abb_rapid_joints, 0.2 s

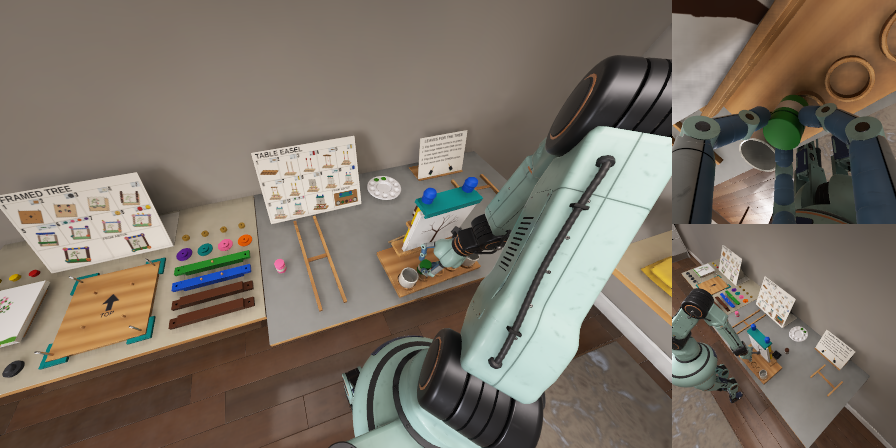R joints 48 35 131 59 26 60, 288 -212 873, 21 25 -94, -93 -23 -27, 31, tips 0 -22 146, 20 12 146, -21 12 146. Torso joints 318. Base. Head -17 53. Camera 40 188 1562, 58 -18 -79, -30 -96 0
MoveAbsJ [48.2,34.5,130.8,58.6,26.2,59.9], vmax, fine, tool0;
g_MoveTo 31.0;
Set_thumb [0.0,-22.4,145.8];
Set_index [20.2,12.0,146.0];
Set_middle [-21.2,12.5,146.0];
Set_torso [318.1];
Set_base [0.0,0.0,0.0];
Set_head [-17.2,52.6];

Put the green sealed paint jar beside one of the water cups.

MoveAbsJ [48.3,34.5,131.0,59.2,26.0,59.5], vmax, fine, tool0;
g_MoveTo 16.5;
Set_thumb [0.0,-15.6,143.2];
Set_index [10.3,7.1,142.1];
Set_middle [-11.2,5.8,141.3];
Set_base [0.1,-0.1,0.0];
Set_head [-17.1,52.6];
